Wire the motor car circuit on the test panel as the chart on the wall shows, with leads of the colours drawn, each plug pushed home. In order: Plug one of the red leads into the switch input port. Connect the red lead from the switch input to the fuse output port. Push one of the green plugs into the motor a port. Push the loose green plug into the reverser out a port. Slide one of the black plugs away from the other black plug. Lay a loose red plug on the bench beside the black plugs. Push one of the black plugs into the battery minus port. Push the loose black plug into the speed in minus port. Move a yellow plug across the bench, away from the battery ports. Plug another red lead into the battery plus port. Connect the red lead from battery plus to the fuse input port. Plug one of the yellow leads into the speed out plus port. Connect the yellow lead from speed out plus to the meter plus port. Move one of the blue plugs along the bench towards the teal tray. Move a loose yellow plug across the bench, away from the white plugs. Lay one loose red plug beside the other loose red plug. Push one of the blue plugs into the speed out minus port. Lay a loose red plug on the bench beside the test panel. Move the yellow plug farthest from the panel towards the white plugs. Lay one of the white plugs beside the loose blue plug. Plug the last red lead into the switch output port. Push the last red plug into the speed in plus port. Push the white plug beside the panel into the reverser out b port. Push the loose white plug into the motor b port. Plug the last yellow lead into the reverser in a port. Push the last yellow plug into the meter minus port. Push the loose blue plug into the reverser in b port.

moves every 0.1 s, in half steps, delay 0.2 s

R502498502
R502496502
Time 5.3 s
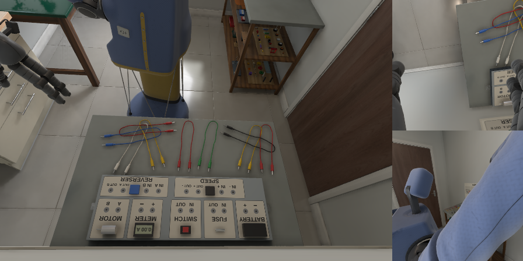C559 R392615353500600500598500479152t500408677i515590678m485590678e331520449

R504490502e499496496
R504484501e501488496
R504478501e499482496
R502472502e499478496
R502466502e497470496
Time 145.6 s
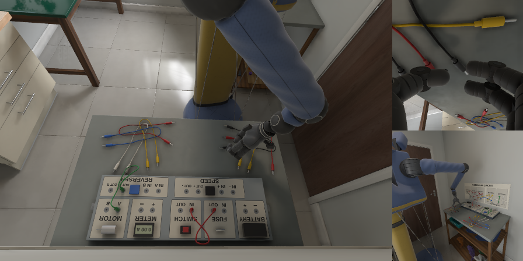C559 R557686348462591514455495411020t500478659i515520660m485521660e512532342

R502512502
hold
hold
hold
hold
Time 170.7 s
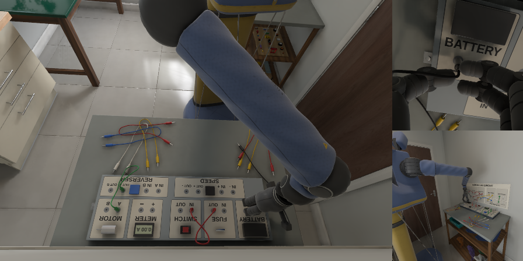C559 R573681283500600500401500486002t500486659i515511660m485510661e496546344

Rt500502499i500501499m500496499
Rt500503498i500495498m500497498
R502502502t500506495i500491496m500495496
R502508502t500509493i500489495m500493495
R499512504t500509494
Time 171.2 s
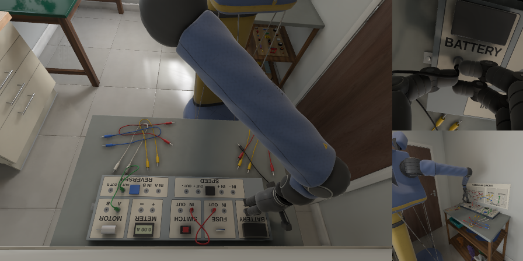C559 R573681283500600500401500486000t500489659i515510660m485503660e496546344

R499514504m500495497
R502514502
R504514502m500496498
R504514502i500491497
R501516504t500507497
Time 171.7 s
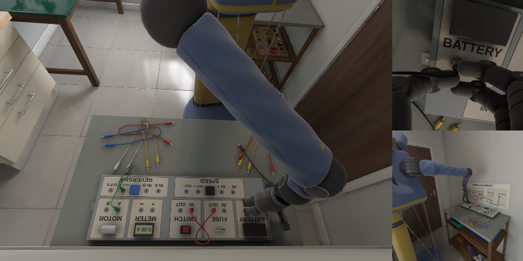C559 R572682283500600500401500486000t500491656i515509659m485501658e497548345

R501518504
R501518504
R501520504
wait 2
R501514504t500504498i500494499m500499499
R501510504t500491503i500507503m500513503
R501502504t500480504i500519504m500521503
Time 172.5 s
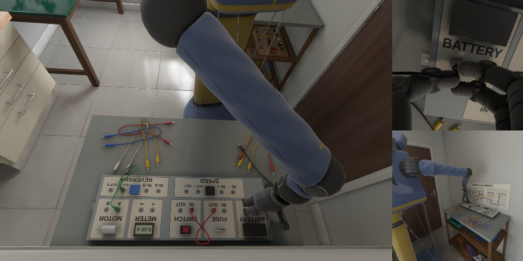C559 R572683283500600499401500486000t500491656i515509657m485501658e497548345

R501494504t500475506i500526504m500526503
R501480504t500473506i500524503m500521501
R502462502t500487502i500512501m500515501
R502450498i500504500
R503448494t500501499
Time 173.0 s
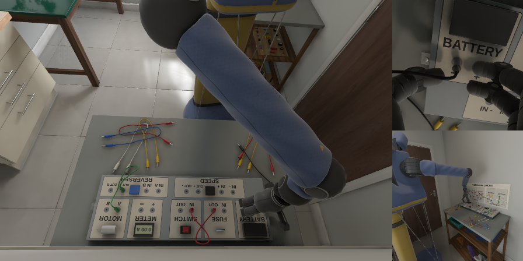C559 R572682283500600500401500486040t500467661i515532661m485527661e496547345

R504442486
R504438482
R505436480
R505434480
R504440484
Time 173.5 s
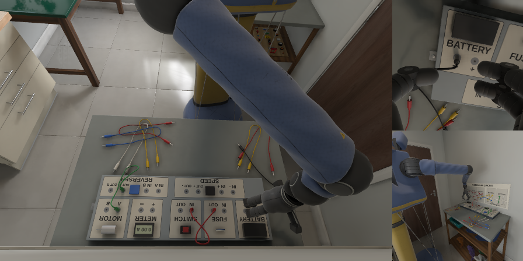C559 R573667280500600500401500486050t500463660i515536661m485535662e495539344

R504448488
R502470496
hold
hold
hold
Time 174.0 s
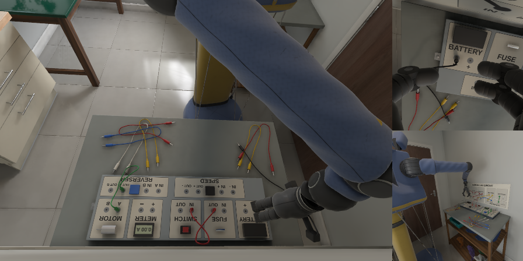C559 R573654276500600500401500486050t500463660i515536661m485535662e496531344

R500498534t500505498i500496498m500496498
R499500568t500512498i500488498m500489498
R496502594506504501500i500488499m500489499
R494504608516510502500t500506500i500489500m500490500e481482504
R495508616522514503500t500503500i500495500m500495500e490470501
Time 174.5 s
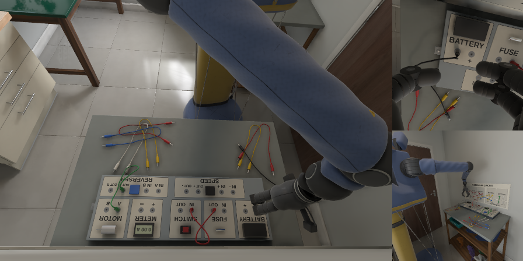C559 R573654283499600500401500486040t500468659i515531660m485531660e491531345

R499506621524514501500i500497500m500497500e488478502
R496510623526514503500t500502500e486502502
R492516622528516504500t500499500i500500501e481526504
R493530620528516504500t500501498i500498499m500497499e482542502
R496542610526516505500t500502500i500499500m500499500e500532498
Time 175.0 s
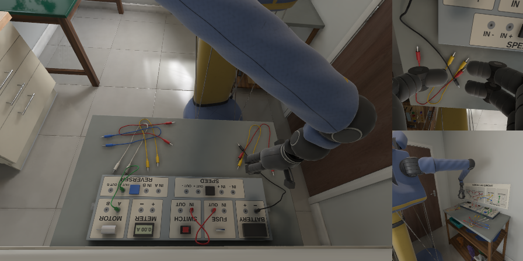C559 R571656315499598517400499497023t500476659i515521660m485521660e484526346

R497570586524514505500t500503499i500498499m500498499e521538493
R499592558522510505500t500505498i500496498m500496498e531560494
R500598534516506504500t500501500i500501500m500501500e531570498
R497590522508504501500i500502501m500502501
R499568510e510562503
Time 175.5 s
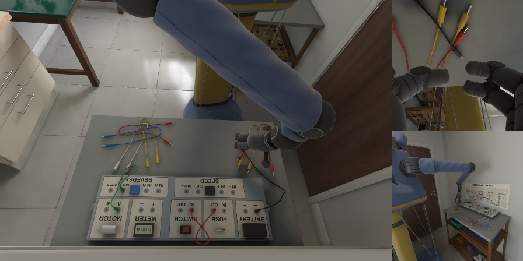C559 R569669339498593537401494509019t500478658i515519659m485519659e485537346

R499554508t500499501e510552503
R501526506e508528501
hold
hold
R500498502
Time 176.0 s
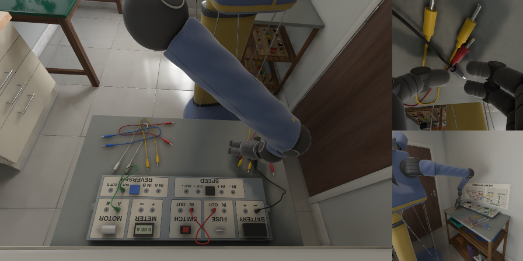C559 R569690344498591542401493511020t500478658i515520660m485520660e488551346

hold
hold
R501498504500498502500
R503500508
R505502511498496502500
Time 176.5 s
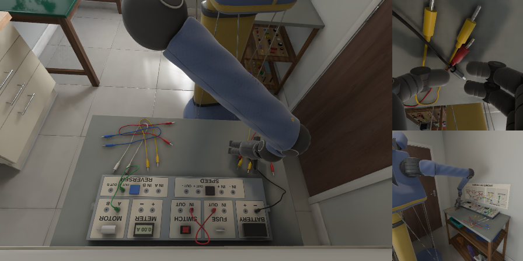C559 R569690344498591542401493511020t500478659i515520660m485520660e488551347

R502504512498494502500
R500502512499494504500
R500502512499494504500
R502502512498494502500
R502504514498494502500
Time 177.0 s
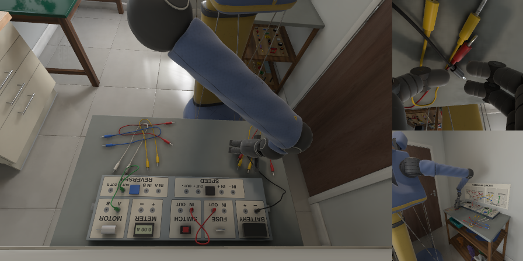C559 R569692346495591541401491507020t500478659i515520660m485520660e491551346

R502504512498494502500
R502502512500494502500
R502502512500494502500
R502504512498494502500
R503506510
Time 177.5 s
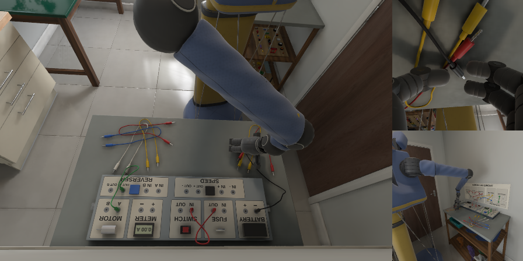C559 R569693348491592539401489502020t500478659i515520660m485520660e493551346

R501506508
R501506506
R502498502
hold
hold
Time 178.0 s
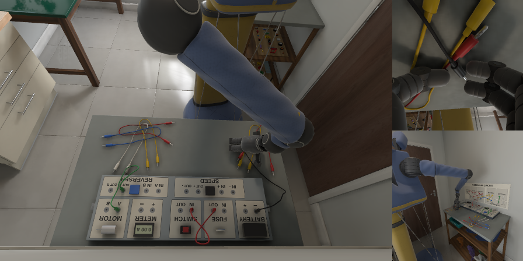C559 R569695350489592538401489499019t500479658i515520660m485520660e494552345

hold
Rt500499501
hold
Rt500501501i500499500m500499500
Rt500505500i500495500m500495500
hold
Rt500504500i500495500m500495500
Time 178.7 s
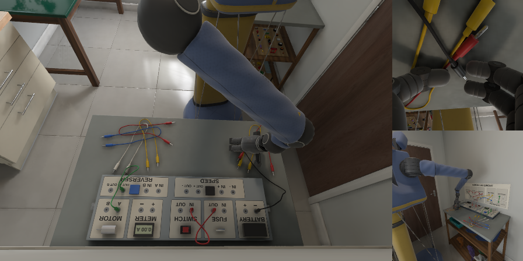C559 R569695350489592538401489499019t500479658i515520660m485520660e494552345

R500498502t500503500i500495500m500495500
Rt500503500i500495500m500495500
Rt500503500i500495500m500495500
Rt500504500i500501500m500495500
Rt500501500m500495500
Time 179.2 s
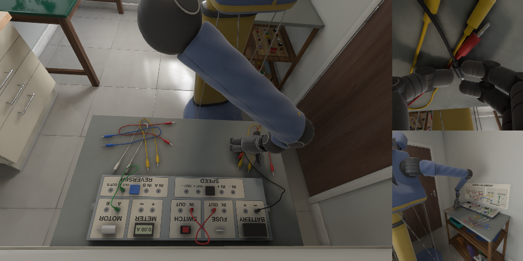C559 R569695350489592538401489499007t500484659i515514660m485513660e494552345

Rt500499500m500495500
Rm500495500
Rt500502499i500498499m500499499
Rt500507497i500495498m500498498
Rt500510495i500492496m500496496
